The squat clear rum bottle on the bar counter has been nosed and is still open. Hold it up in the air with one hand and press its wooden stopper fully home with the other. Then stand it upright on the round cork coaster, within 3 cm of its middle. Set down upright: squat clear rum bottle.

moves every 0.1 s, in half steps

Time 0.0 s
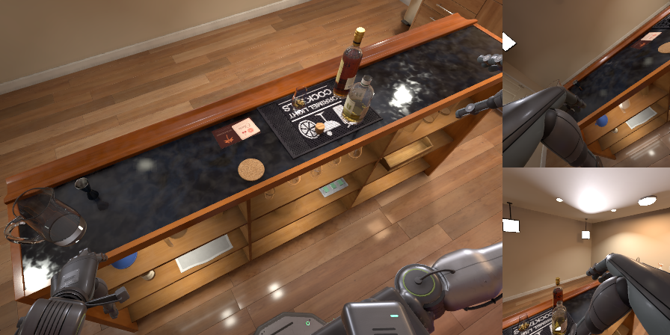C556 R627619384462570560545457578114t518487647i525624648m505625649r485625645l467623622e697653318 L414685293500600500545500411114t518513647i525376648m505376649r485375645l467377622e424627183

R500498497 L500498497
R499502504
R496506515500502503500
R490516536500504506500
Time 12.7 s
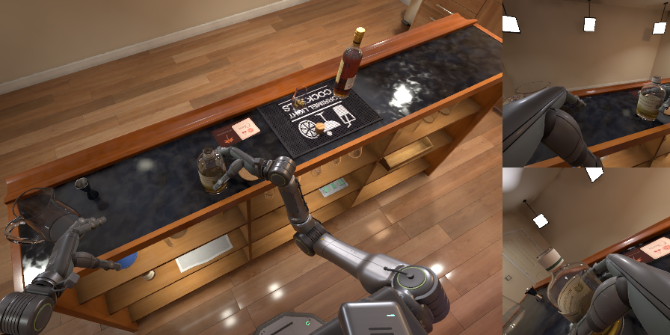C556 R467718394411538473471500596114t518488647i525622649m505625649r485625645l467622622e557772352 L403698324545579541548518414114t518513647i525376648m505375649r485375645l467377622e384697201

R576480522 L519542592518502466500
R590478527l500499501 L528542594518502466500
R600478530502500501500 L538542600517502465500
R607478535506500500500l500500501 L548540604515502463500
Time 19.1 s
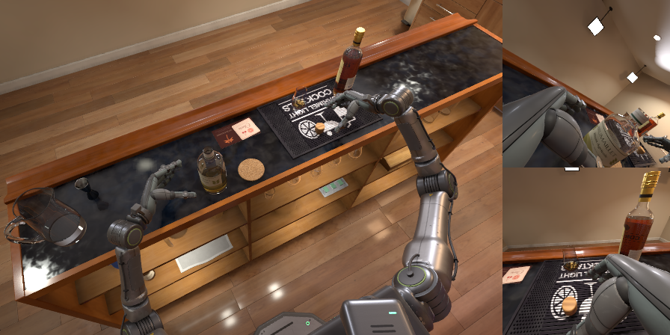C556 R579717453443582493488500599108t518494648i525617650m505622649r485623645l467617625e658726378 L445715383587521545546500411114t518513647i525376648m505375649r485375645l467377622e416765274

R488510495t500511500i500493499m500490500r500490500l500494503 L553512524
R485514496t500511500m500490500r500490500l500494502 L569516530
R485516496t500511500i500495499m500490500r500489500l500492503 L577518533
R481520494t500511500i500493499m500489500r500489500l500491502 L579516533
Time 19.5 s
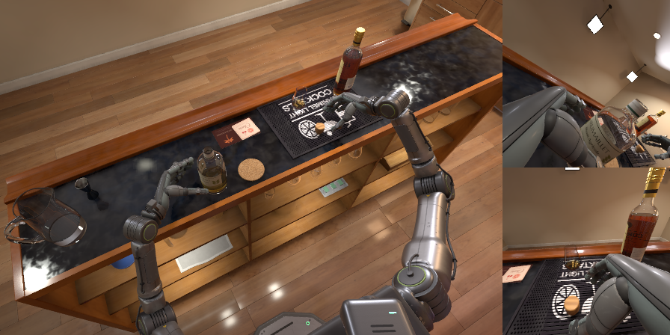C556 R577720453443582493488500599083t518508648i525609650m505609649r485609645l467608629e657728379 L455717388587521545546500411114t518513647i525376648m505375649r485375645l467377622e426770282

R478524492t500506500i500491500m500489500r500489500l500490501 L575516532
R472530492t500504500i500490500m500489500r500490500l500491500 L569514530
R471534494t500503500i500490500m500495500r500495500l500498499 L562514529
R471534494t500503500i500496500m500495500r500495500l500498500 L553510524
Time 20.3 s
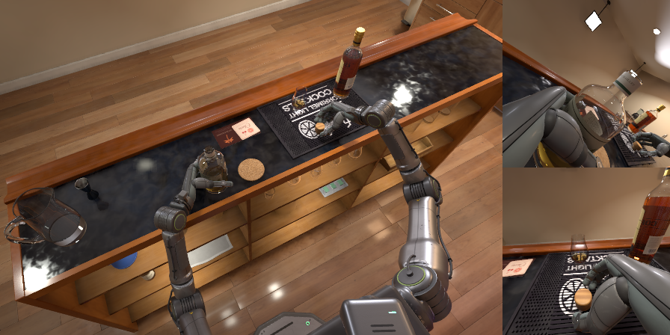C556 R569730452443582493488500599052t518522648i525591649m505593649r485594645l467596630e651737378 L473722397587521545546500411114t518514647i525374648m505375649r485375645l467377622e447776293

hold
R500498497 Li500502501
hold
hold
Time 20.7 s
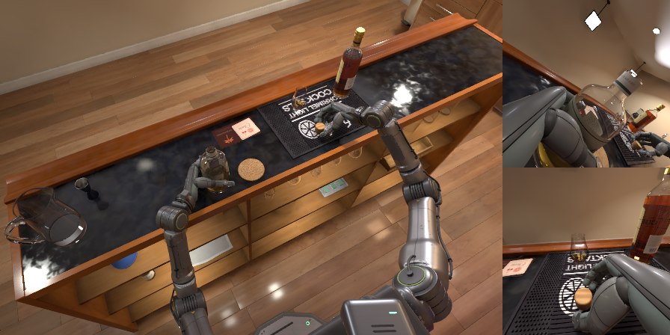C556 R569730452443582493488500599055t518519648i525592649m505592649r485594645l467596630e651738378 L474722397587521545546500411114t518514647i525376648m505375649r485375645l467377622e448776293

Lt500499500
Li499501500
Lt500499500
hold
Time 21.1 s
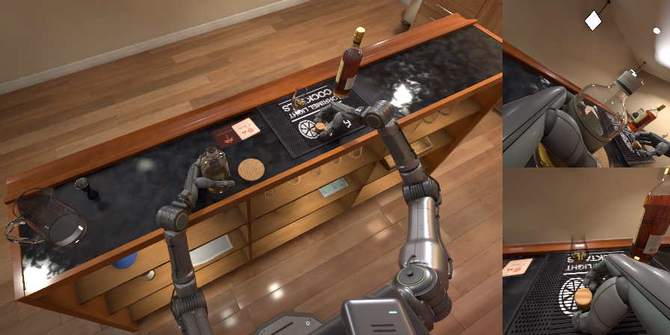C556 R569730452443582493488500599055t518519648i525592649m505592649r485594645l467596630e651738378 L474722397587521545546500411114t518512647i525377649m505375649r485375645l467377622e448776293

L498498496i500499500
Lt500501500
hold
R498498496
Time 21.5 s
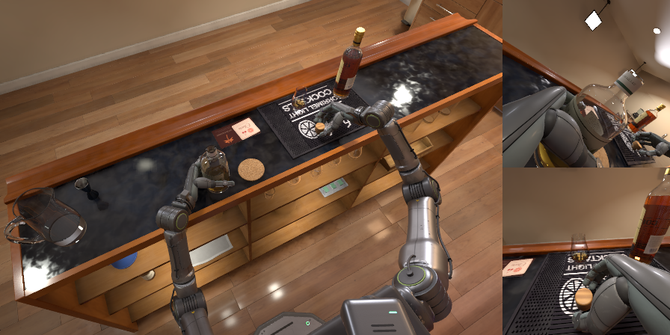C556 R569730452443582493488500599055t518519648i525592649m505592649r485594645l467596630e651738378 L474722397587521545546500411114t518513647i525375648m505375649r485375645l467377622e448776293

hold
Rt500503500i500496500m500497500r500496500l500498500 Lm500503500r500504500l500502501
Rt500506500i500493500m500493500r500493500l500494500 Lm500507500r500507500l500505503
Rt500510500i500490500m500490500r500490500l500491500 Lm500510500r500510500l500507504
Rt500511500i500490500m500489500r500489500l500490500 Lm500511500r500510500l500507503
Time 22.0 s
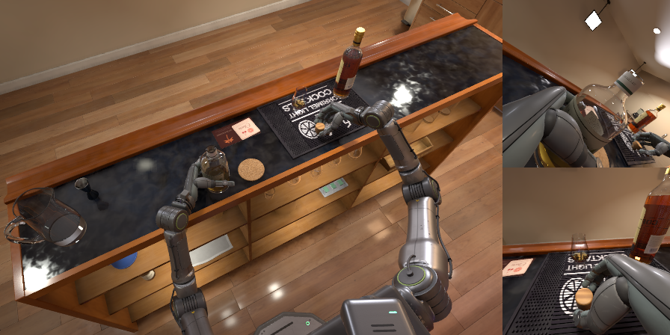C556 R569730452443582493488500599043t518525648i525585649m505585649r485587645l467590630e651738378 L474722397587521545546500411114t518514647i525375648m505382649r485382645l466382625e448776293

Rt500510500i500489500m500489500r500489500l500490500 Lm500510500r500510500l501507503
Rt500509500i500494500m500495500r500494500l500495500 Lm500510500r500510500l500506503
Rt500506498i500497499m500499499r500495500l500495500 Lm500510500r500510500l499500500
Rt502522493i500489496m500495497l500496500 Lm500511500r500511500l500499500
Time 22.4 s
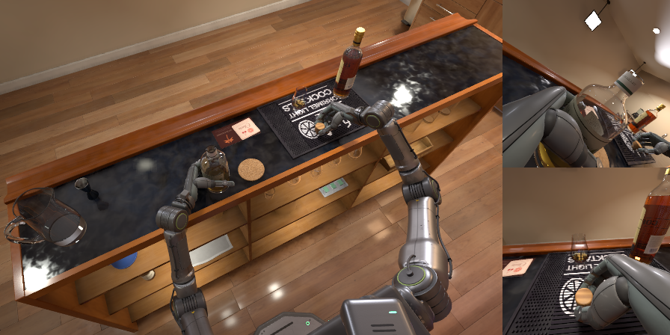C556 R569730452443582493488500599032t518530649i525579650m505580650r485576645l467581630e651738378 L474722397587521545546500411111t518514647i525375648m505396649r485395645l467390628e448776293

Rt504536486i499481493m500490496 Lm500511500r500511500
Rt504539484i499478492m500488495 Lt500492502i500504501m500501500r500494500l500499499
Rt503535486m500487495r500499500l500498500 Lt500474505i500513503m500501499r500492500l500502501
R500496497t502527491i499481494m501488496r500498500l500498500 Lt501458504i500520504m500505498l500502501
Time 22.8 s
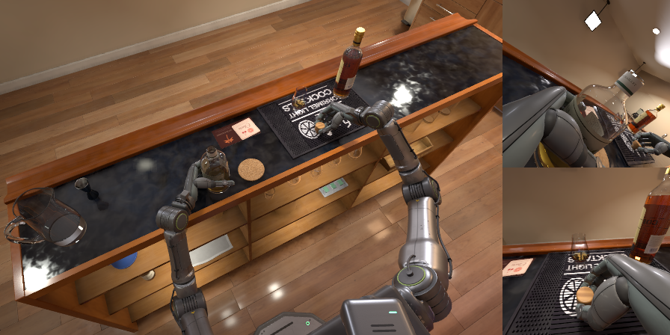C556 R569730451443582493488500599028t518534647i525580649m504580649r485574645l467577630e651738378 L474722397587521545546500411098t519508648i525381650m505402649r485394645l467389628e448776293

R498494499t502525492 L498494499t501456502i500519503m500509498r500498500l500504501
R498488499i499482495 L498488499t500464501i500516503m500512498r500506500
R494474498m500489496 L500476503t499468501r500506500l500503501
R491456495 L508456506i500516503r500501500
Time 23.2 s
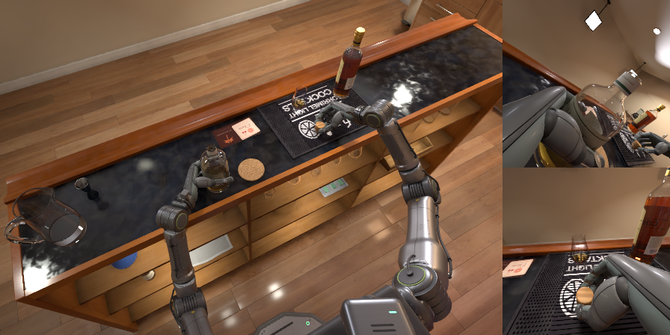C556 R569729452443582493488500599029t518533647i525579649m505580649r485573645l467575630e650737379 L474721397587521545546500411087t517497650i524383650m504401649r485396645l467390628e447776293

R480436493499498502500 L520436517t502468501i500520503r500495500
R465420492497494503500 L534420531502502501500
R448410490497492503500 L551414548t503468501i500519503r500499500
R432402490496490505500 L564414564i500516503r500505500l501504502
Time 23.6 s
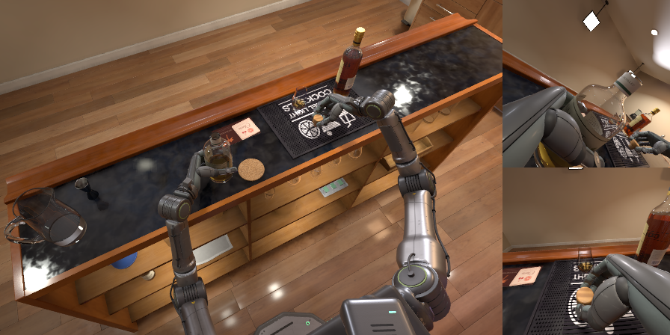C556 R564717451442581490485501599029t518533647i525579649m504580649r485573645l467575630e644731384 L479710403587520544545500411087t516498650i524386651m504401649r485392645l467389628e449768302

R422398489496488505500 L574414573499502502500
R419396487496486505500t502528490i499481494m501488496 L577414576t503468501r500501500l501504501
R418396486496486505500t502526491i499482494m501489496 L577418576499502502500i500521503m501511498r500496500l501506502
R416396484496488505500 L574428576502504501500
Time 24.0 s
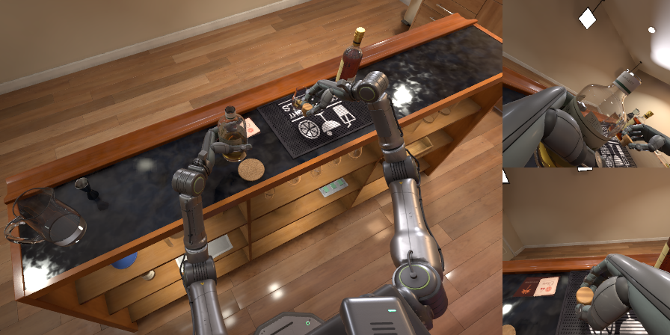C556 R550700450441579484478503597029t518533647i526579649m504580649r485573645l467575630e628721392 L492697416588521543544499410088t520498650i524383650m504402649r485395645l466389628e458755317

R415394486496488505500 L569448579502506501500
R415396486496488505500 L559470582502510501500t499468501i501514502r500505500
R415396486496488505500 L550492584499512502500
R415396486496488505500 L541510582499514502500t498468501m500511497r500502500l502505502
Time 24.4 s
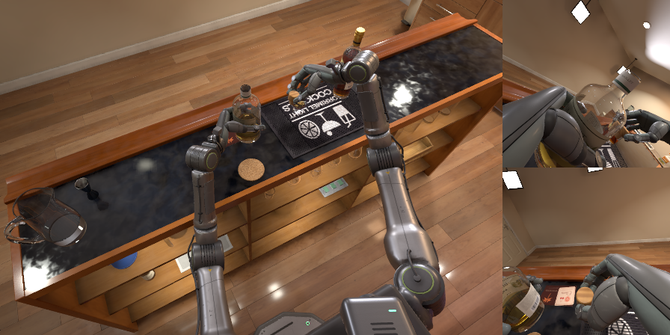C556 R536683448441577477470506595029t518533647i526579649m505580649r485573645l467575630e611708396 L503691431591521537538500407086t520498650i523388651m505402649r485396645l466390629e465742325

R415396486496488505500 L532518574500512500500r500496500
R416396484496488505500 L524518562502510501500
R416396484496488505500 L517514545502506501500
R418396483496488505500 L511508530502504501500t499468501r500504500l502505501
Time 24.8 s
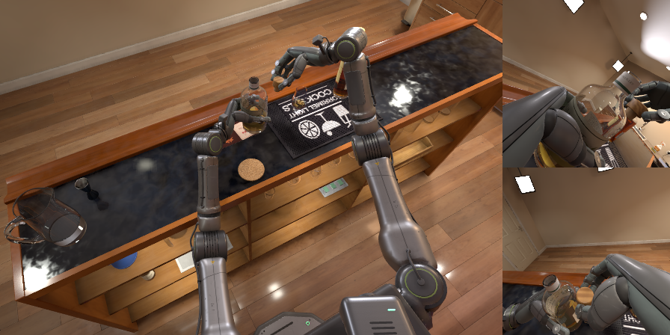C556 R522666446441575470463508593029t518533647i526579649m505580649r485573645l467575630e594692396 L509695443593521530530500405086t518498650i523387651m504402649r485393645l466389628e468733330

R420402483496488505500t502528490i498481494m501488496 L506502515
R425408484496490505500t503532488i498479493 L502496504r500502500l502504501
R436426485497492503500t503536486i499477492m501486495 L500494497499500502500t502468501m501513498r500496500l501503501
R448448487499494504500t503538485i499476492
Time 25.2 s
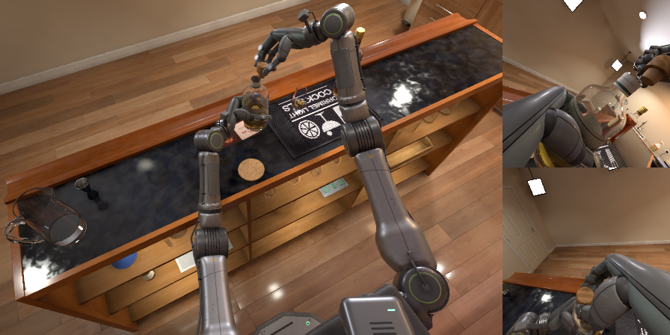C556 R509650444442572463456510589028t518533647i525579649m505580649r485573645l467575630e581673392 L510696446594520529529500404086t516498650i524387651m504401649r485395645l467389628e468731331

R465476489500496503500
R478500492 Lt503469501i501513503m501512498r500505500l500504502
R490514494t503531489i499479493m500487495
R497516495t502526491i499482494m500489496
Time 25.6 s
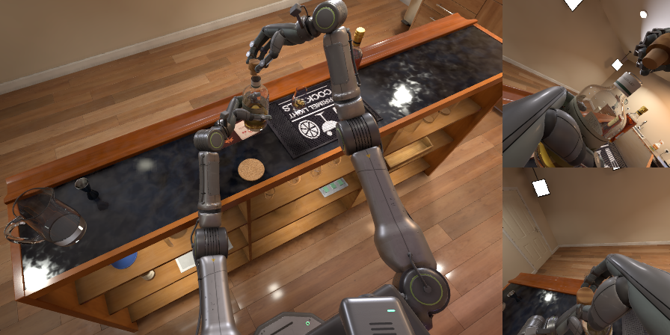C556 R504648443442572462454510588028t518533647i525579649m505580649r485573645l467575630e578670390 L510696446594521529529500404090t517498650i524380650m504402649r485396645l466389628e468730331

R500512494 Li500523504m501511498r500495500
Rm501489496 L498494493
hold
Li500518503r500505500l501506502
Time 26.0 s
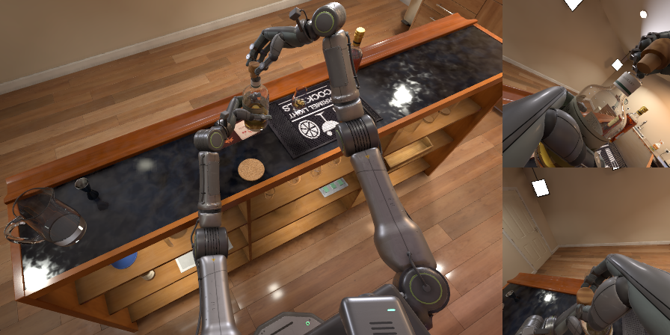C556 R504650444441572462454509588029t518533647i525579649m504580649r485573645l467575630e578673391 L510696446594521529529500404088t517498650i524384651m504402649r485391645l466389628e468730331

hold
hold
Lr500496500l501504501
hold
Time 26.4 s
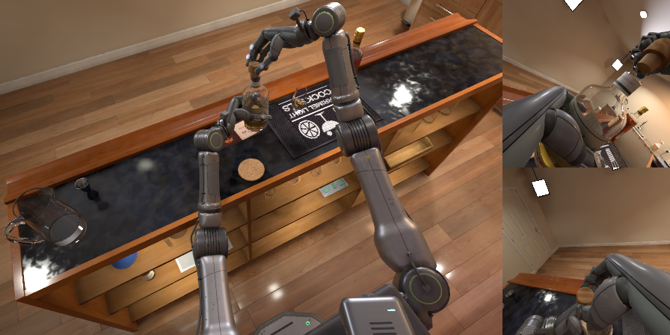C556 R504650444441572462454509588029t518533647i525579649m504580649r485573645l467575630e578673391 L510696446594521529529500404088t517498650i524384651m504402649r485396645l467390629e468730331

R502496491 L501492493
R503496490 L502492491t502469501r500505500
hold
hold
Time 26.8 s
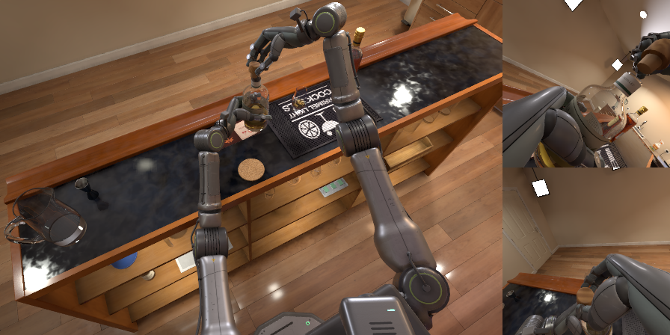C556 R504650443441572462454509589029t518533647i525579649m504580649r485573645l467575630e578673391 L510696445594521529529500404087t517498650i524384651m504402649r485396645l467391629e468731331

Li501518503r500495500l500503501
hold
hold
R504500498499498502500 Li500517503r500505500
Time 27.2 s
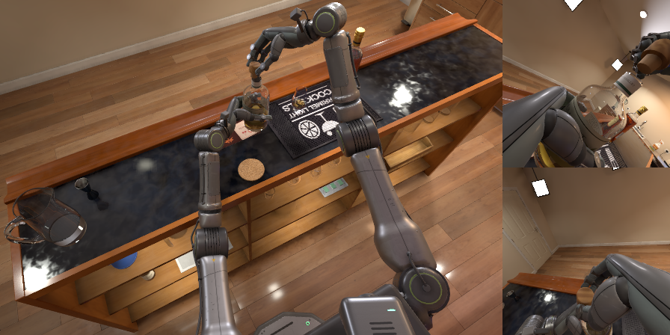C556 R504650443441572462454509589029t518533647i525579649m504580649r485573645l467575630e578673391 L510696445594521529529500404087t517498650i524384651m504402649r485392645l467390629e468731331

R510502506495498503500
R512508508
R507512504 Lt503469501i500520503r500495499
R501516496
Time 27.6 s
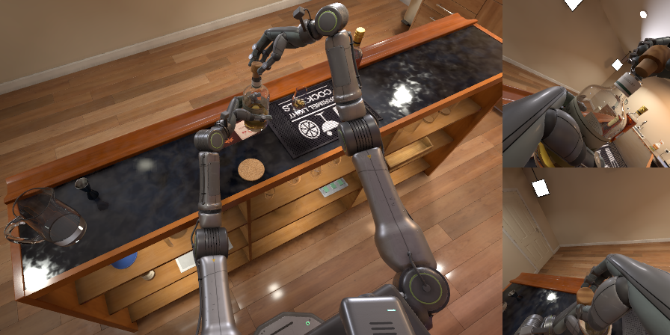C556 R506652445441570460454511588029t518533647i525579649m504580649r485573645l467575630e580673392 L510696445594521529529500404088t517498650i524383650m504402649r485395645l467390629e468731331

R498514493
R500512494 Li500515503r500504500
R503508497
R504504498503500500500 Lt503470501i500518503r500503500
